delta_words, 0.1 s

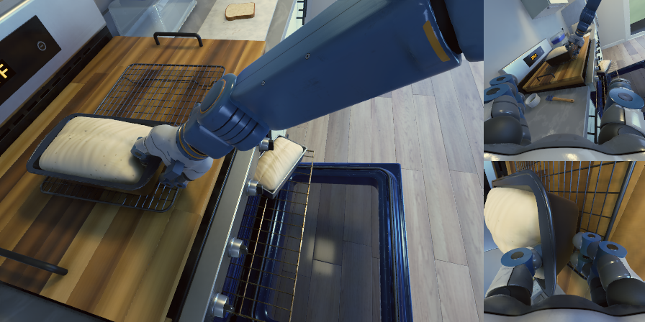R -192 363 262, -72 67 17, 65 75 -15, 20, tips 0 -23 115, 15 20 118, -16 20 118. L -165 251 -281, -9 7 99, 91 41 6, 115, tips 0 72 116, 15 -71 117, -15 -71 117. Camera 827, -10 81 58, 99 12 0

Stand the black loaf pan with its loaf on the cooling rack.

R left 1 down 1 away 1 tipaway 0 open 6t500498501i500503499m500503500 L left 1 away 1
